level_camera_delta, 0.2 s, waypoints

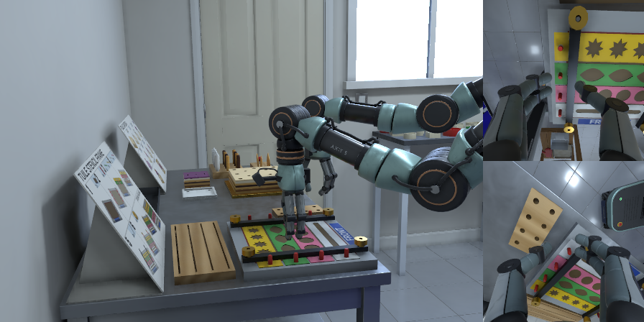R 205 350 1307, 0 100 0, 73 0 -68, 35, tips 0 -27 145, 12 26 146, -12 25 146. L 97 349 968, 0 100 0, -11 0 99, 35, tips 0 26 146, 12 -26 147, -12 -25 147. Base. Camera 450, -1 20 98, 100 3 0

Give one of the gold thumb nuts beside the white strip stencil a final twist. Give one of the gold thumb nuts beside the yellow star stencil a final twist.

R500500501500493500499t500500500i500500500m500500500 L509501499500454500500t500500500i500500500m500500501 B500500500
